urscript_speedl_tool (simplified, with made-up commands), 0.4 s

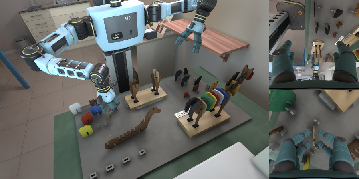R -166 548 456, 0 100 -1, 89 -1 -47, 19, tips 19 -18 131, 19 18 131, -19 18 132, -19 -18 132. L 275 383 756, -36 91 -22, 53 0 -85, 112, tips 19 66 131, 19 -66 131, -19 -66 131, -19 66 131. Base. Camera 1419, -5 68 73, 100 7 0

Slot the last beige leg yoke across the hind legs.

right: speedl(in_tool([0.000, 0.000, 0.000, 0.01, 0.00, 0.00]), a=5)
right: rq_move(238)
right: set_thumb([0.000, 0.015, 0.000])
right: set_index([0.000, -0.015, 0.000])
right: set_middle([0.000, -0.015, 0.000])
right: set_ring([0.000, 0.015, 0.000])
left: speedl(in_tool([0.000, 0.000, 0.000, 0.00, 0.00, 0.00]), a=5)
left: rq_move(0)
left: set_thumb([0.000, 0.000, 0.000])
left: set_index([0.000, 0.000, 0.000])
left: set_middle([0.000, 0.000, 0.000])
left: set_ring([0.000, 0.000, 0.000])
set_base([0.000, 0.000, 0.000])
